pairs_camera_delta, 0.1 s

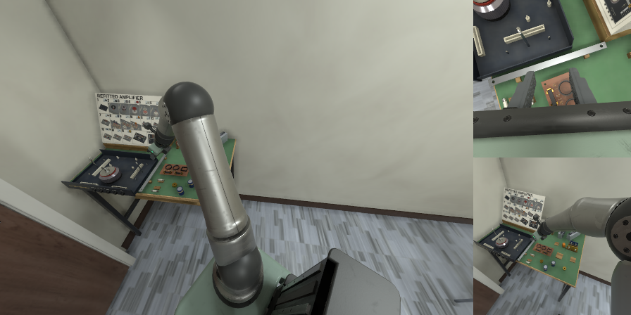R -403 -19 798, -55 41 72, 38 -65 66, 46. Camera 688, 0 -71 -70

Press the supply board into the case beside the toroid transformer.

position x=+42 y=+1 z=+18 rotation rx=+0.5 ry=+0.1 rz=+3.1
